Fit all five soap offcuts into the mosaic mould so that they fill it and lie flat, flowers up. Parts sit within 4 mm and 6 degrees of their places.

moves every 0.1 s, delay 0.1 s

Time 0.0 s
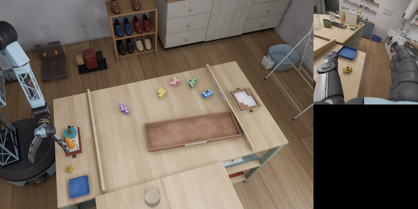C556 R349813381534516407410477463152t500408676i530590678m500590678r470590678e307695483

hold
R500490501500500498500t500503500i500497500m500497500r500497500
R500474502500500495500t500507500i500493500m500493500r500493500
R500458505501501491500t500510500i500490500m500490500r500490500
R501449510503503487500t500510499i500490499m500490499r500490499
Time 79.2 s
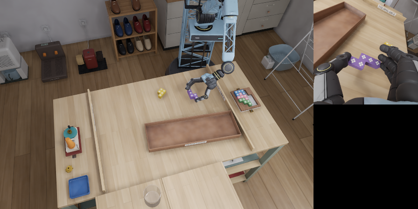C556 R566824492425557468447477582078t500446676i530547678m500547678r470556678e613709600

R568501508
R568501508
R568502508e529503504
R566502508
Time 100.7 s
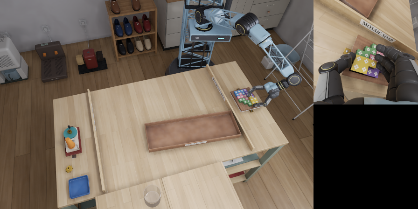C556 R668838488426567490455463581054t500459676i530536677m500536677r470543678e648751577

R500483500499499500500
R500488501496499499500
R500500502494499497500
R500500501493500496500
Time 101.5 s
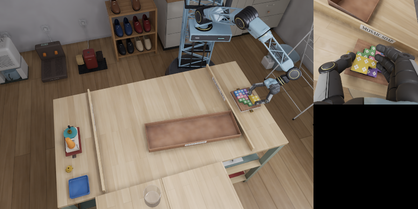C556 R669831489430569481452475584054t500459676i530536677m500536677r470543678e645741581

hold
hold
R500502500
R500503499
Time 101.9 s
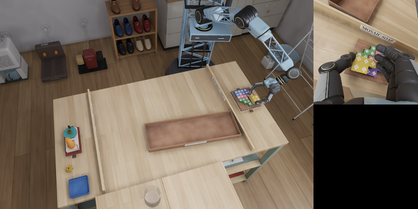C556 R669831489430569481452475584054t500459676i530536677m500536677r470543678e645741581

R500504499
R500505500
R500505500
R500505500
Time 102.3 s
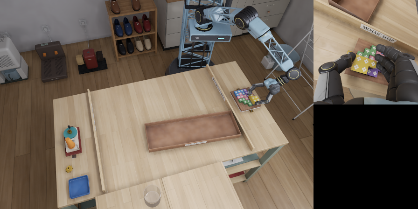C556 R669833489430569481452475584054t500459676i530536677m500536677r470543678e645742581

R499505500
R499505501500501500500
R498505502
R499506502
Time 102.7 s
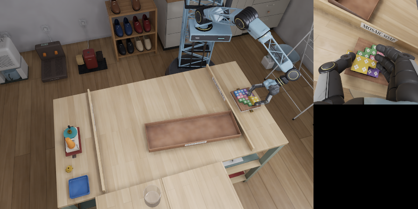C556 R669834489430569481452475584054t500459676i530536677m500536677r470543678e645743580

R499505501501501500500
R499503500502501500500
R500503499503500500500
R500503498505500501500
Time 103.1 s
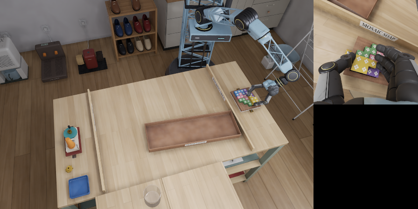C556 R668836489430569483454474585054t500459676i530536677m500536677r470543678e645744580

R501504497507500502500
R501506497508500502500
R501504498506500502500
hold
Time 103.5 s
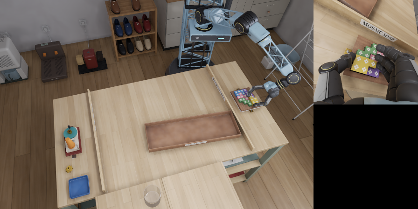C556 R669837488429569489454466582054t500459676i530536677m500536677r470543678e647749577

hold
hold
Rt500503499r500494499
Rt500501500r500498500
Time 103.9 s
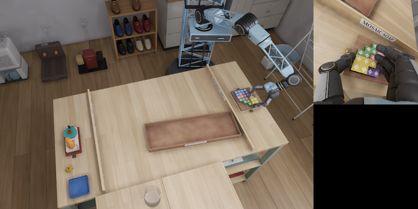C556 R669838488428569491454463581054t500459676i530536677m500536677r470543678e647751576

Rt500499500r500501500
Ri500501500m500501500
Rt500499500i500502500m500502500r500501500
Rt500499500r500501500
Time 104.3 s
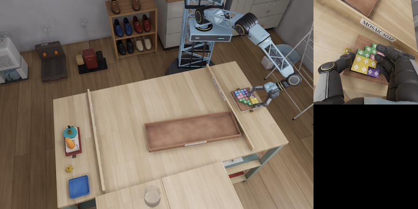C556 R669838488428569490454463581056t500457676i530536677m500536677r470545679e647751576

Rt500496500i500506500m500506500r500503500
Rt500493500i500509501m500509501r500507500
Rr500505500
Ri500505500m500505500r500502499
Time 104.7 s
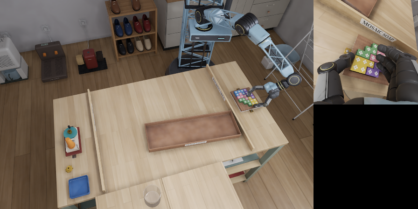C556 R669838488428569490454463581064t500454676i530542678m500542678r470547679e647751576

Rr500499500
Rr500498500
Rr500498500
hold
Re491501496
Re486503493
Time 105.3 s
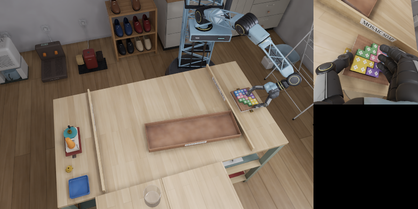C556 R669838488428569490454463581073t500451676i530547678m500547678r470548678e647751576

Re485505491
Re487504493
Re487505493
R499499500e488504494
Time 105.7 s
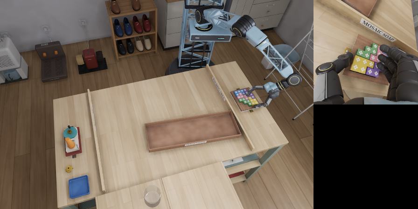C556 R669838488428569490454463581073t500451676i530547678m500547678r470548678e642754573

R499493500e492499498
R501484500
R505475501
R511470501
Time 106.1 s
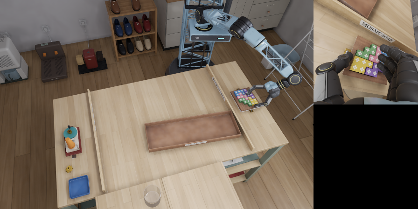C556 R669834488428569490454463581073t500451676i530547678m500547678r470548678e639754572

R518464502
R525459504
R529456505
R531457505e530499514
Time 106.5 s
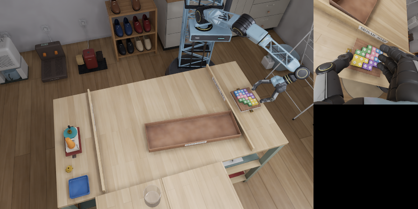C556 R675820489428569490454463581073t500451676i530547678m500547678r470548678e644751575

R530461504e532503514
R527467504e529508512
R520477503e519511507
R512487501e511511503
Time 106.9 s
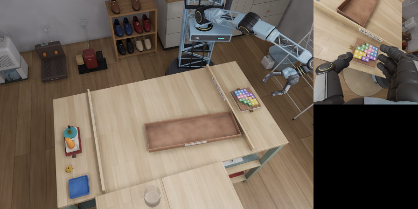C556 R687804491428569490454463581073t500451676i530547678m500547678r470548678e655753579

R505495500e505506501
Re501502500
hold
hold
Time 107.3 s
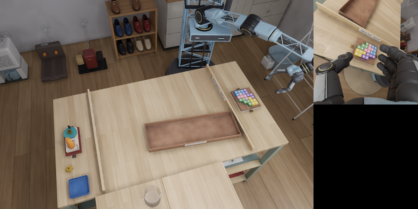C556 R690800491428569490454463581073t500451676i530547678m500547678r470548678e658756579

hold
hold
hold
hold
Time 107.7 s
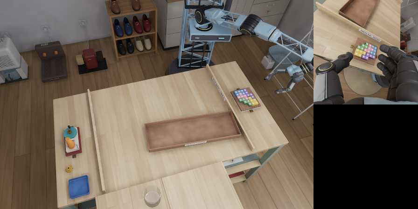C556 R690800491428569490454463581073t500451676i530547678m500547678r470548678e658756579

hold
hold
hold
hold
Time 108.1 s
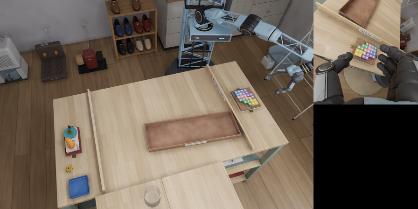C556 R690800491428569490454463581073t500451676i530547678m500547678r470548678e658756579

hold
hold
hold
hold
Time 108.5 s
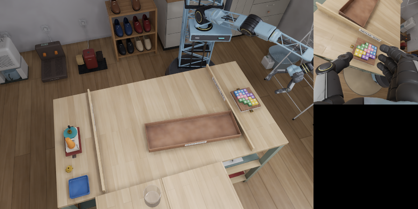C556 R690800491428569490454463581073t500451676i530547678m500547678r470548678e658756579

done
